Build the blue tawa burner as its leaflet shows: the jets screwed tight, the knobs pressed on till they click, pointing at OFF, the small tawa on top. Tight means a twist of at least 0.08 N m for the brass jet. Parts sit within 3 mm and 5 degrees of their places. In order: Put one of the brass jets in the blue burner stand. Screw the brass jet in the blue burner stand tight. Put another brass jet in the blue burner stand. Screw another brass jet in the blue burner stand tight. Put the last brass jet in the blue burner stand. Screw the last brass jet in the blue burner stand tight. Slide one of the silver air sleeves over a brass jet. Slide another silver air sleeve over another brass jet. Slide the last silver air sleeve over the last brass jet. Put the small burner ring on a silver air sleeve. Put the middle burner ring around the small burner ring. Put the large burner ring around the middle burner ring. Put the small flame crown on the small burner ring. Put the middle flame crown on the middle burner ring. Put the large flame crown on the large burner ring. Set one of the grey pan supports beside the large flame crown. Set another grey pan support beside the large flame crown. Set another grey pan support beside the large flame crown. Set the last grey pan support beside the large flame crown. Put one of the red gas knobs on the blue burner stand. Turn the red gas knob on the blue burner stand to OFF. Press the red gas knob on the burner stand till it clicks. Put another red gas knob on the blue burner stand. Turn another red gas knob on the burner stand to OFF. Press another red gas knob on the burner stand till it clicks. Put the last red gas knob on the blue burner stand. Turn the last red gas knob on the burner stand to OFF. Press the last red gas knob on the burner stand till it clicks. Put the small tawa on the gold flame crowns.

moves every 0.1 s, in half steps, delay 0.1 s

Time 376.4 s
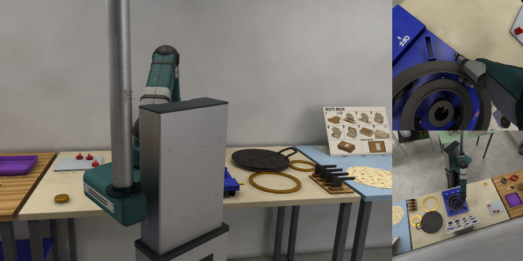C515 R483641631560580502420560497000t565596580i522556593m505553586e470520571

R494512497
R494512499
R494512499
R494512499500498502500
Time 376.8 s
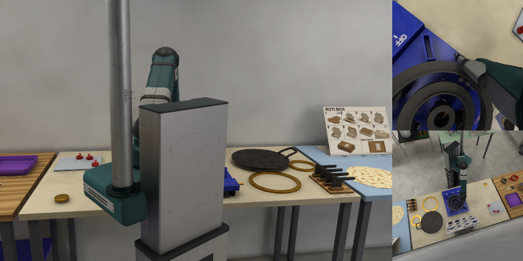C515 R482644630560580502420560497000t564596579i522556593m505553585e470521572

R496510500
R496506500m500500499
hold
Rm500500499
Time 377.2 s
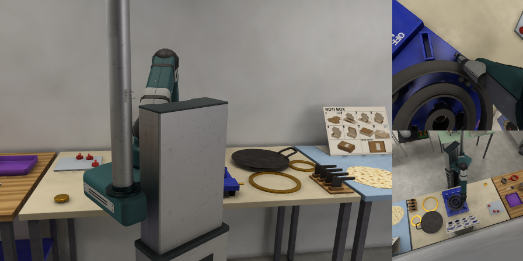C515 R481646630560580502420560497000t564596579i522556593m505552585e470523573

R498500500500500500500
R500496500i500504503m500505507
R502492500i500513509m500513518
R502490500i500523511m500525522
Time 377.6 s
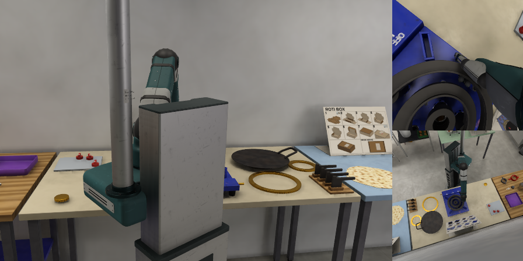C515 R482646631560580502420560497000t564596579i521560597m505556594e470522573

R502492498i501519507m500522516
R504492498i502513503m500516508
R504492500i501505501m500511503
R504492500
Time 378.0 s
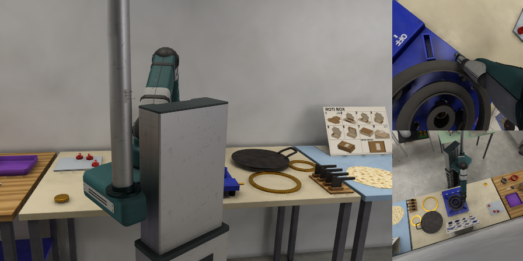C515 R482644630560580502420560497000t564596579i523580604m505580610e470521572

R502492500
hold
R500498500
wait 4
R502502502
hold
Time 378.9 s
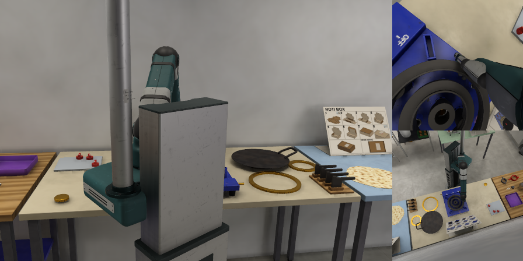C515 R483643630560580502420560497000t564596579i523581605m505584611e470521572

hold
hold
R472500499
R446496498
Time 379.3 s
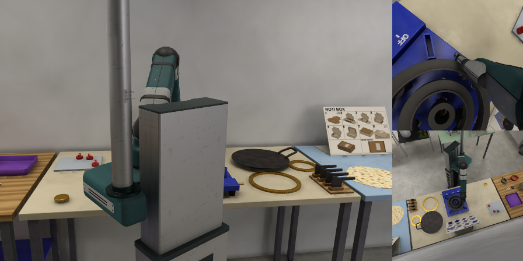C515 R482643631560580502420560497000t564596579i523581605m505584611e470521572

R448480498
R468460499
R486444499
R496440500
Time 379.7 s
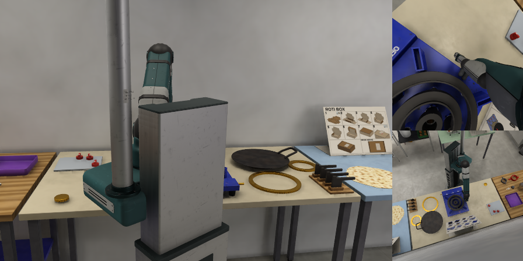C515 R473637630560580502420560497000t564596579i523581605m505584611e465518570

R500462498500500500500
hold
hold
R500500502
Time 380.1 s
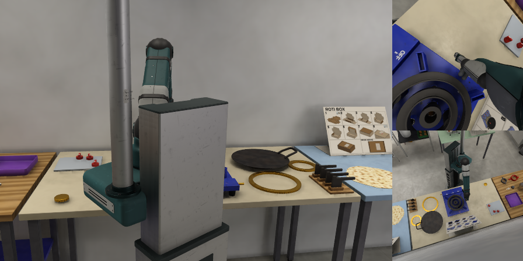C515 R473631630560580503420560497000t564596579i523581605m505584611e465514566

R496494498
R481472488504504500500
R462452476508510501500
R438466459510514501500
